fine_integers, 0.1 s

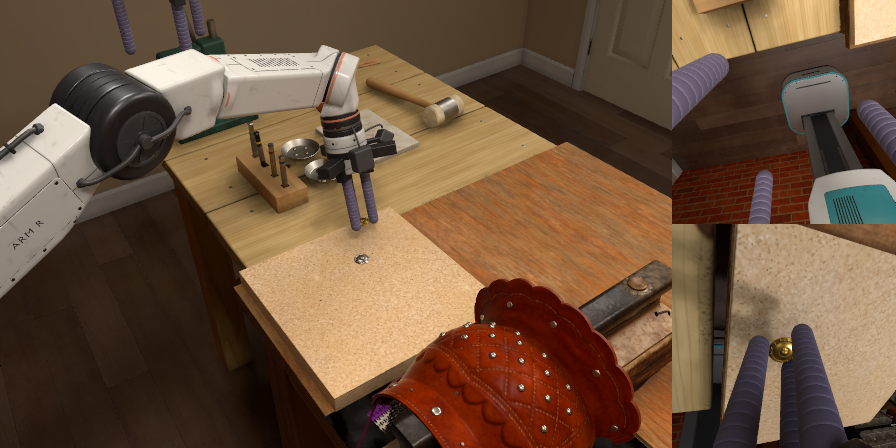R 763 -85 66, 0 -29 -96, 87 -48 14, 24. L 569 129 359, 0 0 -100, 0 -100 0, 116. Camera 310 -824 740, 38 69 -62, 85 -52 -6
76262,-8531,6574,24933,14416,-2171,2360,56857,12940,35876,31414,9,-26,11600

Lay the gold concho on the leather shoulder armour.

75381,-12392,8470,25262,14567,-2115,2042,56868,12904,35859,31427,15,-12,11600
